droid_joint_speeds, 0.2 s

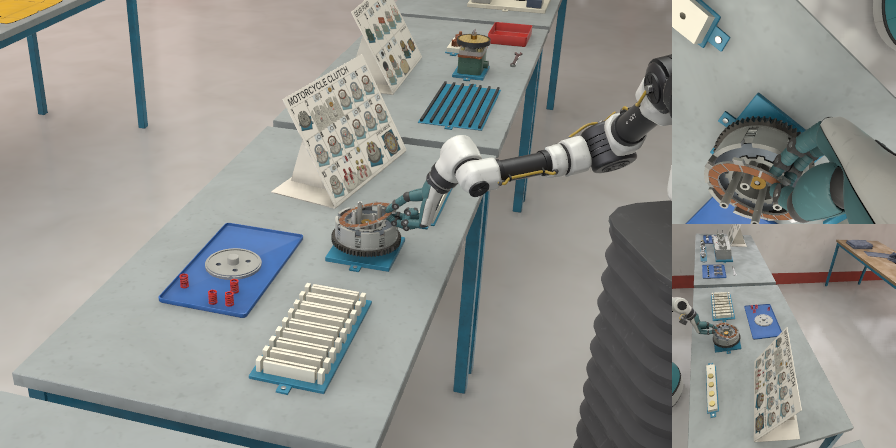R joints -11 47 100 24 -60 -139, 430 -550 111, 83 -43 -34, -31 14 -94, 0, tips 14 39 124, 23 53 125, 6 53 125, -10 43 56, -22 42 50. Torso joints 449. Base. Camera 890 1239 1054, -16 -87 -47, -98 18 1

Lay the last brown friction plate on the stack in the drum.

[0.18, 0.02, -0.06, 0.32, -0.35, -0.16, 1.00, 0.000, 0.000, 0.000, 0.000, 0.000, 0.000, 0.000, 0.000, 0.000, 0.000, 0.000, 0.000, 0.000, 0.000, 0.000, 0.000, 0.000, 0.000, 0.00]
